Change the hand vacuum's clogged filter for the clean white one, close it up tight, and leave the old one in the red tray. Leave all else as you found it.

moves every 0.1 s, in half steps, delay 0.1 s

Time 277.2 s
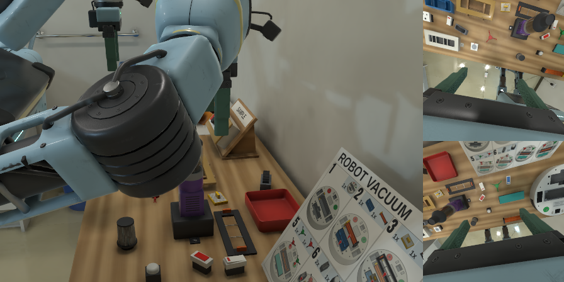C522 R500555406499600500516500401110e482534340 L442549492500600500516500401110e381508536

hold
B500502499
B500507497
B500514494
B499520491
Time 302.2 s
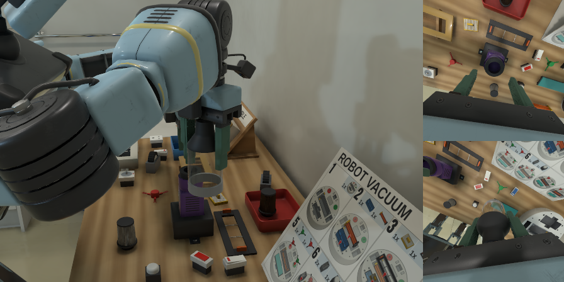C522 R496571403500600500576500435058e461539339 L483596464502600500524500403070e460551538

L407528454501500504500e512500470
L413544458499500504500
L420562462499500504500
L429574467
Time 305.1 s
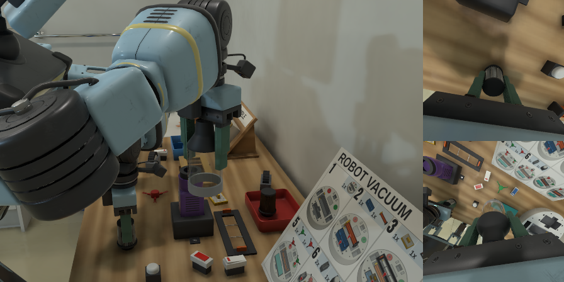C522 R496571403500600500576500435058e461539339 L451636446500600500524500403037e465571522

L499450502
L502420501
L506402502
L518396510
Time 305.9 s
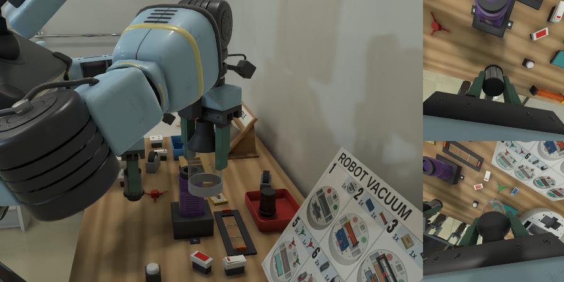C522 R496571403500600500576500435058e461539339 L459604450500600500524500403037e464553527

L579438542e486466531
L584450545
L584462545
L568476538
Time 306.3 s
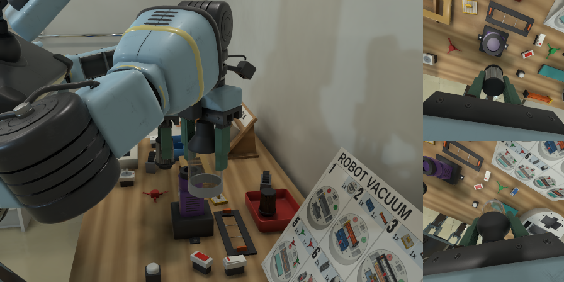C522 R496572403500600500576500435058e462540339 L476590459499600500524500403037e461547534

L549490526
L526498512
L509502505
hold
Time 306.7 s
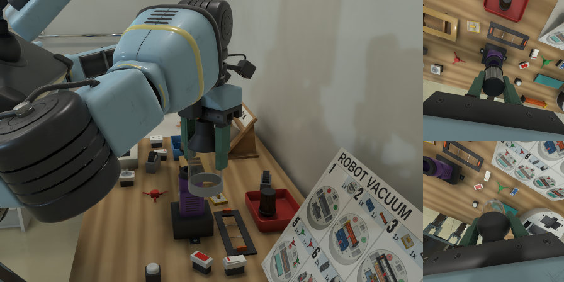C522 R496571403500600500576500435058e462539339 L487587465499600500524500403037e460547536

L500500500
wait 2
L499500497
hold
L498500499
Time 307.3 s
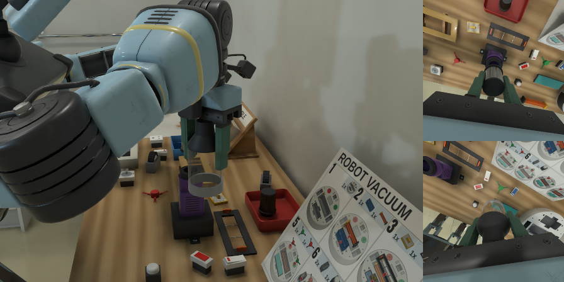C522 R496571403500600500576500435058e462539339 L487587465500600500524500403037e460547536

hold
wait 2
L500518500
L499536497
L499542497
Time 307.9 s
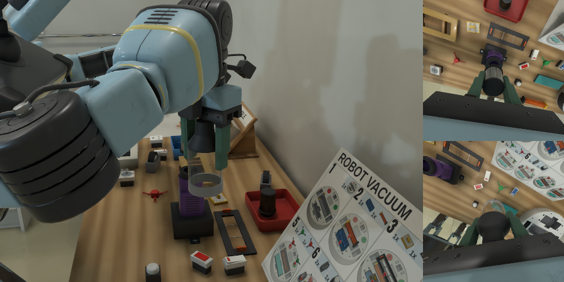C522 R496571403500600500576500435058e462539339 L487589465500600500524500403037e460548536

L500538500
L499530502
L500524500
L500520500
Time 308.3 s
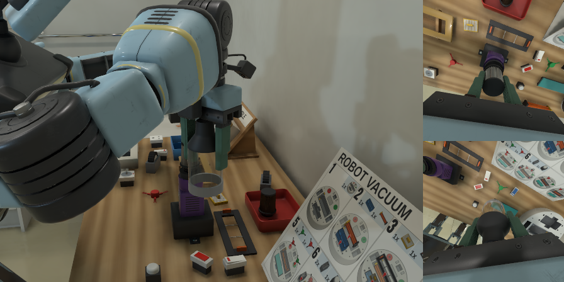C522 R496571403500600500576500435058e462539339 L487597465499600500524500403037e461552537

L498520499
hold
hold
L500506500500500500515
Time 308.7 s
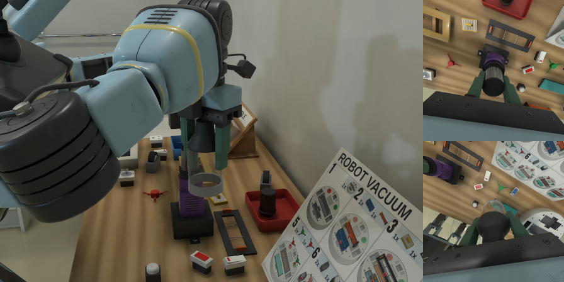C522 R496571403500600500576500435058e462539339 L487600465500600500524500403037e461554538

hold
hold
hold
R498498512500498500500 L498484499500500500505
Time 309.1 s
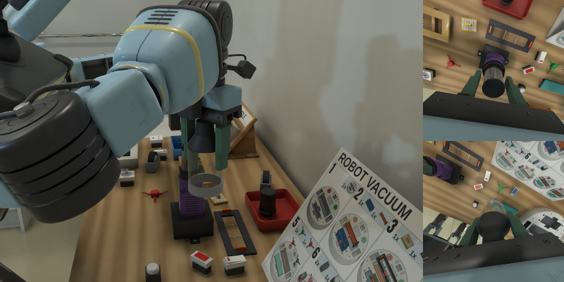C522 R496572403500600500576500435058e462539339 L487601465500600500524500403052e461554538

R494500534500496500500 L500456500e496468499
R490500558500494500500 L500432508e493456502
R489500581500490500500 L498418520
R486504592500488500500 L497432549
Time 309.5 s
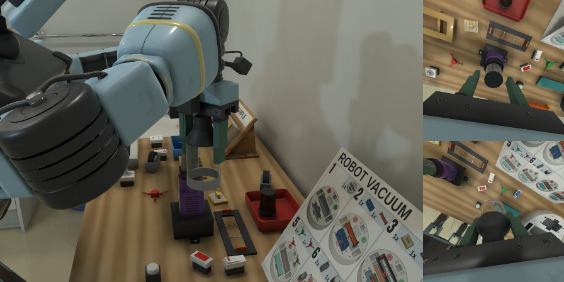C522 R496571408500600500578500437058e464538344 L487594465500600500524500403057e460548538

R485500594501488498500 L497460583
R487500594500490500500e518488577 L495488603e451488581
R487500594500490500500e515486580 L494496607e441486580
R485500594501488498500e510490581 L494496607e441498576
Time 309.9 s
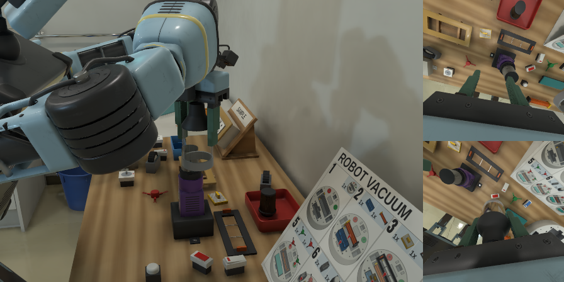C522 R492572431500600500583500445058e469536360 L486582482500600500524500403057e453544550

R485500594503488499500e507494584 L492498606e442510570
R486500592502490501500e503494585 L494496605e440514563
R486500590500490500500 L496496606e440514557
R488502578500490500500 L494496607e440512550
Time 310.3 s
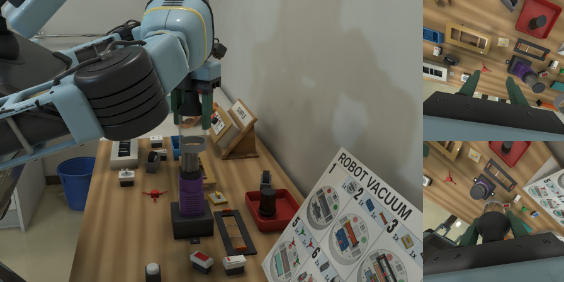C522 R490572449500600500587500451058e471534379 L485581503500600499524499403057e439545565

R491500556501492498500 L494496605
R496500532 L495496591
R500500513 L496498566
L498498541
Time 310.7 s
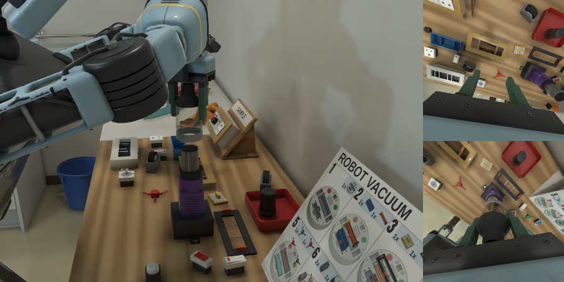C522 R487572465501600500590499457058e469534392 L484580528500600499524499403057e427548575

hold
L501500503
hold
L500500500
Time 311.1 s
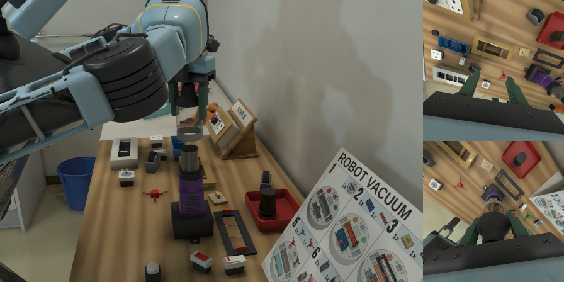C522 R487572465501600500590499457058e469534392 L483580534500600500524500403057e424549577

R498510499
R499528497
R499548497
R499564497499500502500
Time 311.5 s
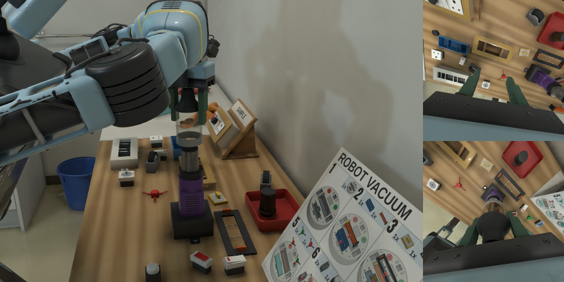C522 R487576465501600500590499457058e470535392 L483580534500600500524500403057e424549577

R500566500
R500556500
R500544500500508500500
R500532500502524501500
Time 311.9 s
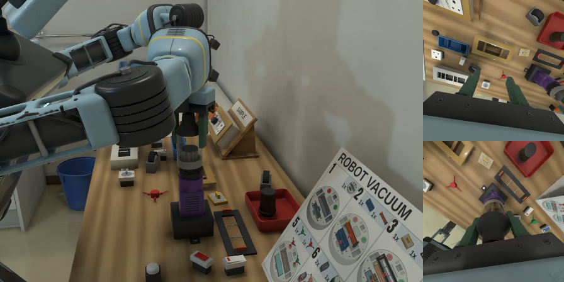C522 R487588465500600500590500457058e472543390 L483580534500600500524500403057e424549577

R500522500500534500500
R500518500500538500500
R498522499500530500500
R500508500502514501500
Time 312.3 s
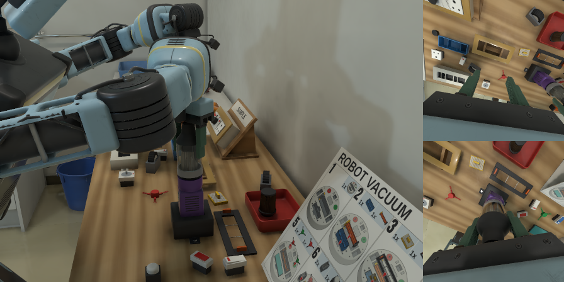C522 R487594465500600500576500435058e473545390 L483580534500600500524500403057e424549577

hold
hold
R500508500500542500500e498492499
R500508500500584500500
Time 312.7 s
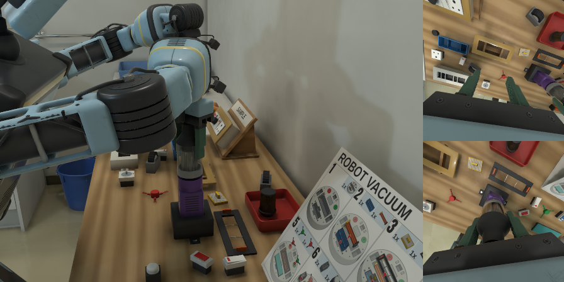C522 R487594465500600500571500429058e473545389 L483580534500600500524500403057e424549577

R500508500500598500500
R500508500500600500500
R500508500500600500500
R500508500500600500500
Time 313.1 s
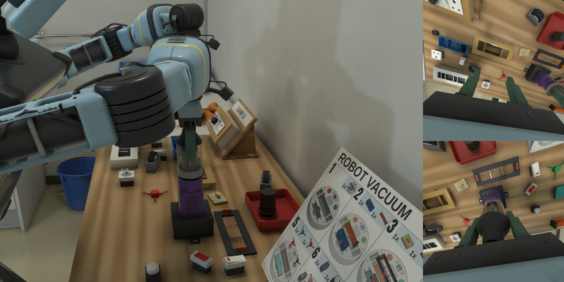C522 R487594465500600500504500400058e472543390 L483580534500600500524500403057e424549577

R498508499500600500500e497488497
R499506497500600500500e496484499
R501506498500600500500
R501506498500600500500
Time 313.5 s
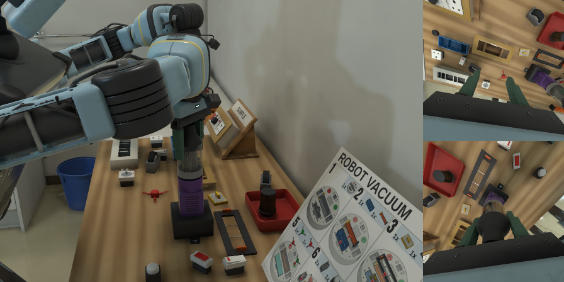C522 R487594465500600500434500425058e472540389 L483580534500600500524500403057e424549577

R498506499500600500500
R499506497500600500500e496486501
R499506497500600500500
R499506497500600500500
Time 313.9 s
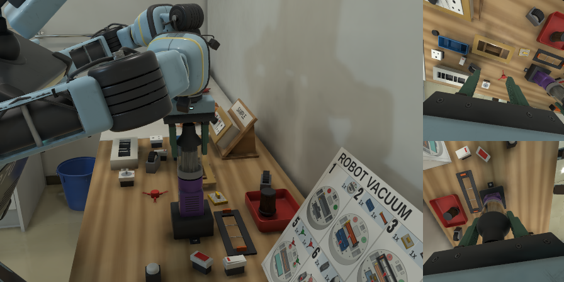C522 R487594465500600500400500492058e471537390 L483580534500600500524500403057e424549577

R499506497500600500500e494480506
R498506499500600500500
R498506499500600500500
R498506499500600500500
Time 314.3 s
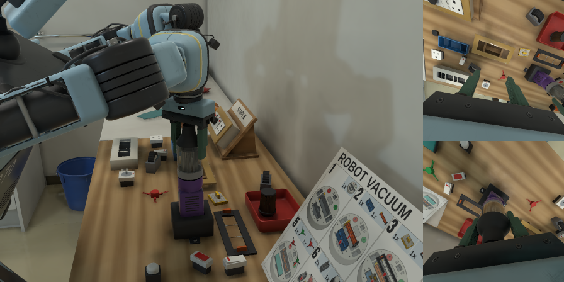C522 R487595465500600500422500563058e469533390 L483580534500600500524500403057e424549577

R499506497500600500500
R499506497500600500500
R499506497500600500500e489476507
R498506499500600500500
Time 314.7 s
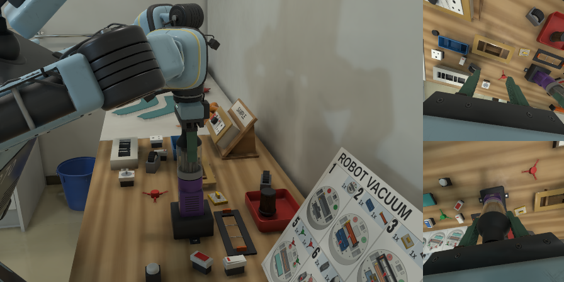C522 R487595465500600501488500599058e468530391 L483580534500600500524500403057e424549577

R498506499500600500500
R499506497500600500500
R499506497500600500500
R498506499500600500500e483474514
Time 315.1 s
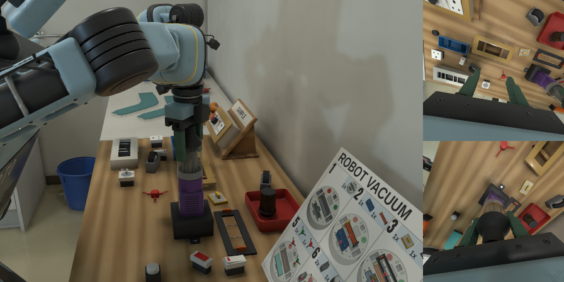C522 R487595465500600501560499580058e466525392 L483580534500600500524500403057e424549577

R500506500500600500500
R501506498500592500514
R501504498500558500511
R500502500
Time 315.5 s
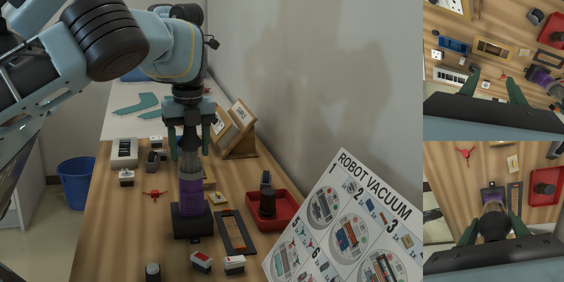C522 R487595465500600500596500528063e462520395 L483580534500600500524500403057e424549577

hold
R498500499498492499500
R500500500498460499500
R499500502500424500500
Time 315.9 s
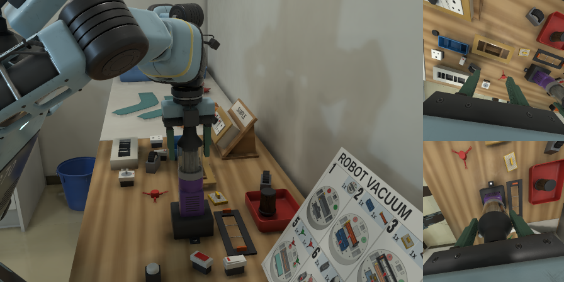C522 R487596465500600500597500525069e462519395 L483580534500600500524500403057e424549577

R500500500500406500500
R500500500500404500500
R500500500500404500500
R500500500498404499500
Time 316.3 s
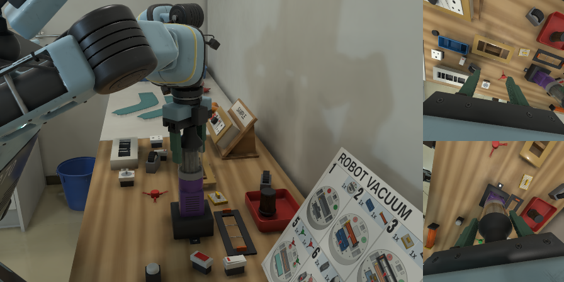C522 R487596465500600500565500576069e465524393 L483580534500600500524500403057e424549577

R500500500498404499500
R502500501500412500500e508514496
R500500500500446500500
R500500500500482500500
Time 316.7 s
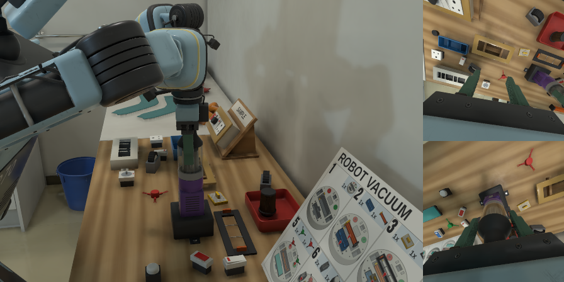C522 R487596465500600500494500600069e467528391 L483580534500600500524500403057e424549577

hold
R500500500500500500460
R500500500500500500460
R500500500500502500460
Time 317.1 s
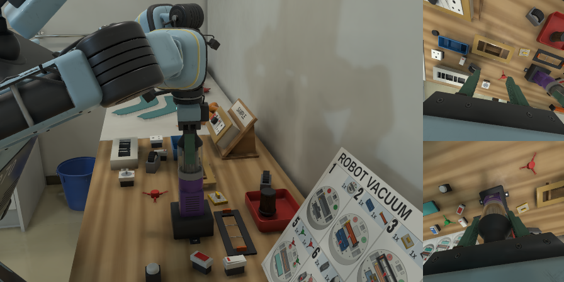C522 R487596465500600500490500600060e468529391 L483580534500600500524500403057e424549577

R500500500500502500490
R500500500500506500490
R500500500500532500490
R500500500500560500500
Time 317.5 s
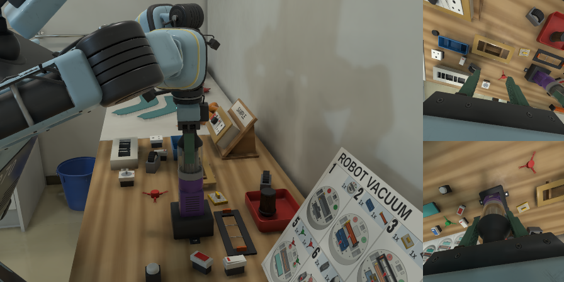C522 R487596465500600500496500600057e467528391 L483580534500600500524500403057e424549577

R500500500500574500500
R501500498500576500500
R501500498500576500500
R501502498500578500500
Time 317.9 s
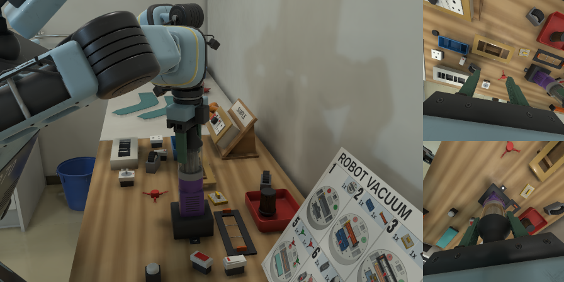C522 R487596465500600500549500587057e466526392 L483580534500600500524500403057e424549577

R501502498500586500500
R501502498498592499500
R499502497498582499500e483474515
R499500496500566500500
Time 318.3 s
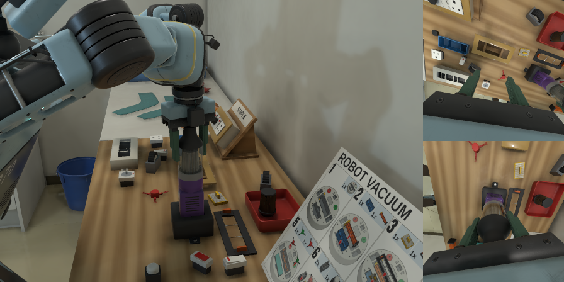C522 R487596465500600500588500548057e464522394 L483580534500600500524500403057e424549577

R499500496500540500500
hold
hold
hold
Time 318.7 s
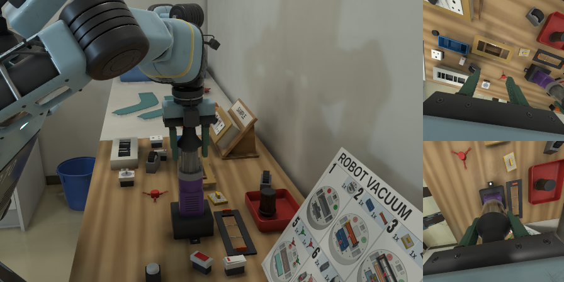C522 R487596465500600500598500520058e462519395 L483580534500600500524500403057e424549577

R498500499500502500514
R498500499500502500513
hold
R500498500
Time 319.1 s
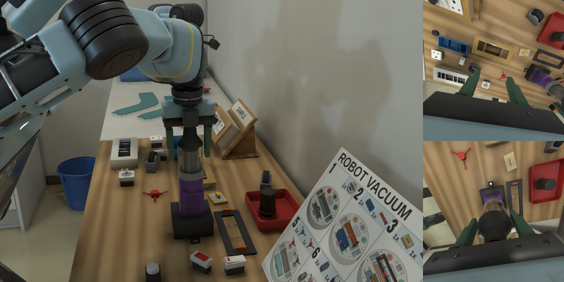C522 R487596465500600500598500520070e462519395 L483580534500600500524500403057e424549577

R500494500500500500514
R499472502
R499444502
R500416500
